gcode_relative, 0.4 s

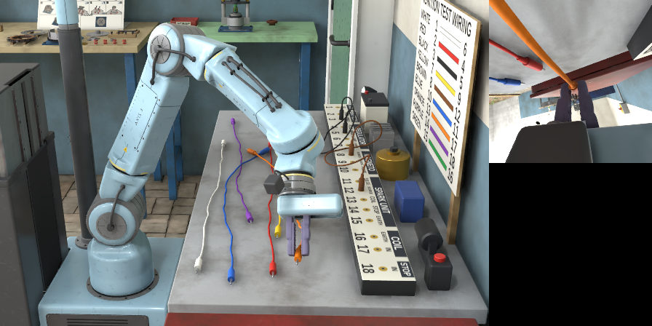R 447 -352 56, -1 -65 -76, 98 -15 12, 10. Base. Camera 412 -1302 597, -5 92 -38, 100 4 -1

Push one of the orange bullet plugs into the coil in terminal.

G91 G1 X4.0 Y4.1 Z30.0 A9.8 B-8.7 C-10.1 S0.0
